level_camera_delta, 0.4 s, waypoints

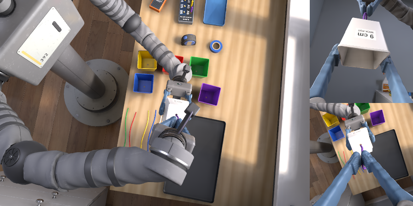R 58 717 55, 14 92 36, 93 0 -36, 2. L 71 881 108, -15 -65 -75, -98 1 19, 83. Camera 1211, 0 99 16, 100 0 0

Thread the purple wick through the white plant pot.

R500500500500500500504 L500502498500500500491
